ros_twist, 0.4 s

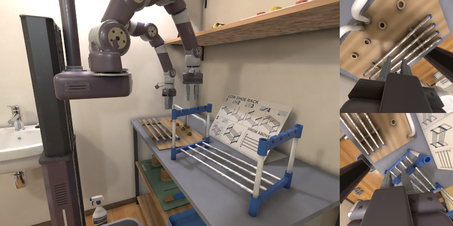R 459 -51 284, 4 3 -100, 93 -37 3, 28. L 458 242 170, -7 -9 -99, -82 -57 11, 28. Base. Camera -12 -841 446, 39 88 -26, 92 -40 2

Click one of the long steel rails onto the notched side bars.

right_twist: {linear: {x: -0.020, y: 0.151, z: -0.182}, angular: {x: -0.04, y: 0.04, z: 0.34}}
right_gripper: {position: 0.028}
left_twist: {linear: {x: 0.002, y: 0.190, z: -0.075}, angular: {x: 0.01, y: -0.03, z: -0.66}}
left_gripper: {position: 0.028}
cmd_vel: {linear: {x: 0.000, y: 0.000}, angular: {z: 0.000}}
